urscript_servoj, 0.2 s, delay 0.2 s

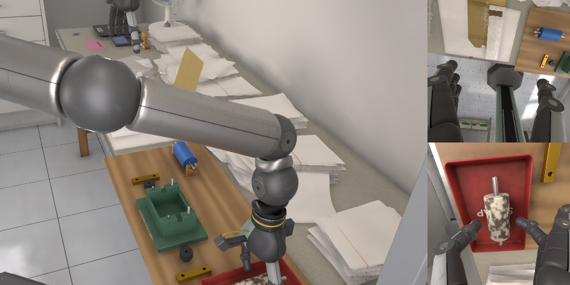R joints 92 55 -120 57 -66 16 9, 556 -564 67, -1 0 -100, 7 100 0, 57, tips 0 -38 145, 23 97 134, 0 36 147, -23 102 130. L joints 129 22 -122 98 -70 33 -109, 544 133 320, 0 0 -100, 0 -100 0, 126, tips 0 76 145, 23 -74 147, 0 -74 147, -23 -74 147. Torso joints 725. Base. Camera 174 -1005 726, 43 73 -53, 88 -48 6
servoj([1.5973, 0.9532, -2.0945, 0.9892, -1.1585, 0.2828, 0.1594]) # right
rq_move(139) # right
set_thumb([0.000, -0.038, 0.145]) # right
set_index([0.023, 0.097, 0.134]) # right
set_middle([0.000, 0.036, 0.147]) # right
set_ring([-0.023, 0.102, 0.130]) # right
servoj([2.2524, 0.3899, -2.1372, 1.7077, -1.2134, 0.5782, -1.8993]) # left
rq_move(0) # left
set_thumb([0.000, 0.076, 0.145]) # left
set_index([0.023, -0.074, 0.147]) # left
set_middle([0.000, -0.074, 0.147]) # left
set_ring([-0.023, -0.074, 0.147]) # left
set_torso([0.725])
set_base([0.000, 0.000, 0.0000])

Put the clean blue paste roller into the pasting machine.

servoj([1.7330, 0.9834, -2.1196, 1.0905, -1.2489, 0.2714, 0.1481]) # right
rq_move(138) # right
set_thumb([0.000, -0.039, 0.145]) # right
set_index([0.023, 0.102, 0.129]) # right
servoj([2.2482, 0.3888, -2.1422, 1.7093, -1.2053, 0.5734, -1.8957]) # left
set_torso([0.728])
set_base([0.000, 0.000, -0.0001])
